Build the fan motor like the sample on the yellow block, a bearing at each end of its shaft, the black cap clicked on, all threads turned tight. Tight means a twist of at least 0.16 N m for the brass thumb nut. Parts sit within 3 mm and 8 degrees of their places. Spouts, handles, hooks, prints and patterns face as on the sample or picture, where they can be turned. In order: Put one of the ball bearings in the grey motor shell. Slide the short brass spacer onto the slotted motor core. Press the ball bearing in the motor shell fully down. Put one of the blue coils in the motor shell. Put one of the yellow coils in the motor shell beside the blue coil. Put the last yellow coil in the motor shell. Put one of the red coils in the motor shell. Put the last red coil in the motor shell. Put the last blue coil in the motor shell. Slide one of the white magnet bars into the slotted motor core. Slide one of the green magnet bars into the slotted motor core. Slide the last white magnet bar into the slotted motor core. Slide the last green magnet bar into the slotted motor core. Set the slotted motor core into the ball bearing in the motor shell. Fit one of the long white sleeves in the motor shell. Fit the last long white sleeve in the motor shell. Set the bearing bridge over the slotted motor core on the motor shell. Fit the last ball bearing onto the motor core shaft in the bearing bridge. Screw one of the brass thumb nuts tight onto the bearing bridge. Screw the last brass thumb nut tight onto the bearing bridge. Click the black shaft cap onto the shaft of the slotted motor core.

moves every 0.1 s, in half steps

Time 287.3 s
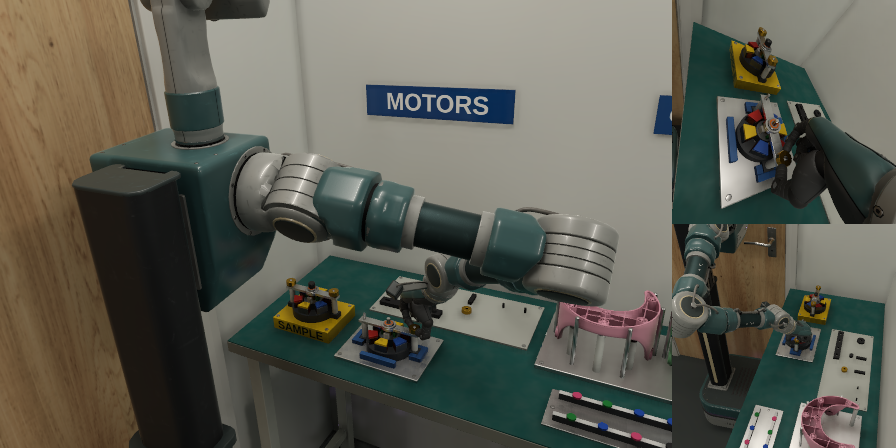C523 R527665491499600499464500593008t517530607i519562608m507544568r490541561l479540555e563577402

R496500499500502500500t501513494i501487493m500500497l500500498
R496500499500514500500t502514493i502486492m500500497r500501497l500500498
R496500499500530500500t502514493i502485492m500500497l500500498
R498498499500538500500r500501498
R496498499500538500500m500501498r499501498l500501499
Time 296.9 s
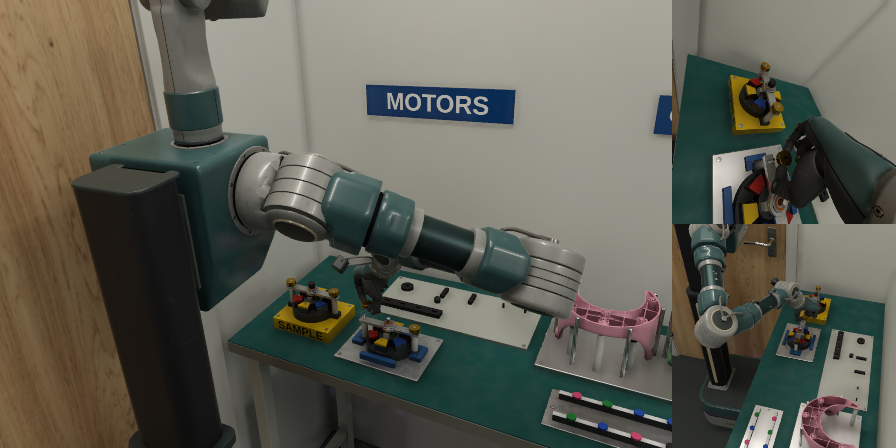C523 R503659506500600500464500593009t518530607i518563608m507545563r490543556l478542551e563593420

R484508494
hold
R498498499
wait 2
R498502499
R499506498
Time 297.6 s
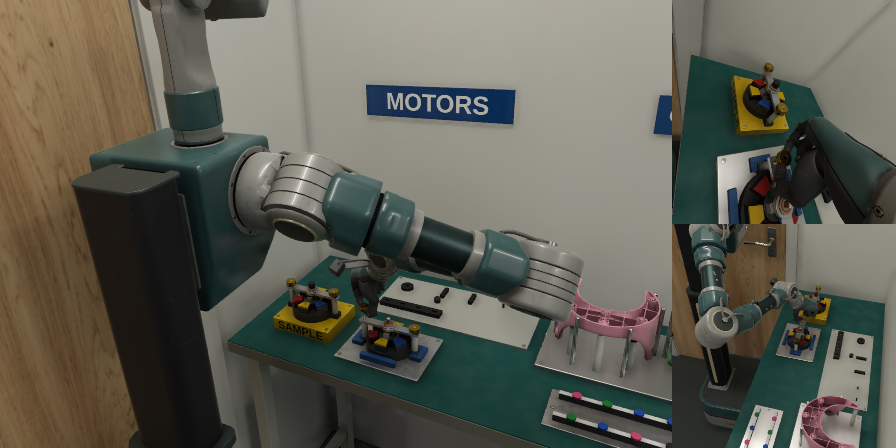C523 R502660505500600500464500593009t518529607i518563608m507545563r490543556l478542551e562594420

R499508498
R498510499
R496510499
R498510501
R498510501
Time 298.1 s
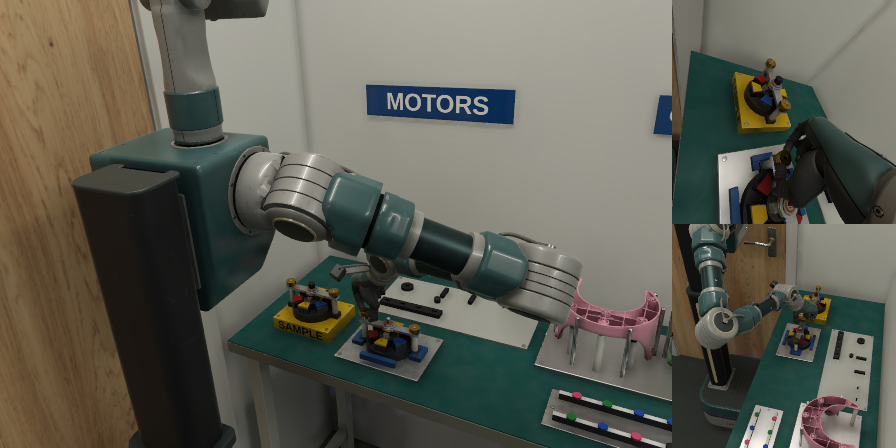C523 R502663505500600500464500593009t518529607i518563608m507545563r490543556l478542551e562595420

R498510499
hold
hold
R500498515i500496498
R500498525t500501499i500498499
